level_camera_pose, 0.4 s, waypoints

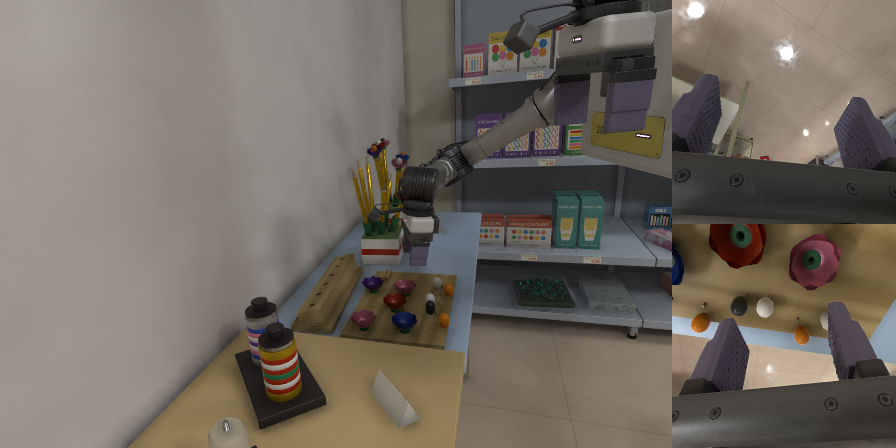R 151 389 936, -11 99 4, -4 -4 100, 66. L 298 59 508, 0 100 0, -1 0 100, 94. Base. Camera 525, -3 30 95, 100 9 0
R538597484489599504496496600066 L574515377500600500499500600094 B500500500

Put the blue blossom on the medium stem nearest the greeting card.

R528615452500600500495500600070
